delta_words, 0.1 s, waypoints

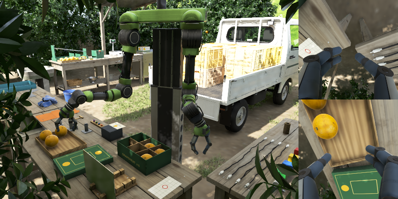R -546 624 1345, -18 98 7, 86 12 50, 76, tips 0 -47 145, 12 46 146, -12 46 147. L 277 652 1104, -7 96 -26, 99 10 12, 29, tips 0 24 145, 12 -23 147, -12 -22 146. Base. Camera 1590, 0 30 95, 100 1 0

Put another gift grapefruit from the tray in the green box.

R left 95 down 23 away 18 tipnear 1 cw 10 tipleft 3t500501500i500501501m500500500 L right 0 tipaway 0 open 1t500501500i500500500m500500500 B500500500
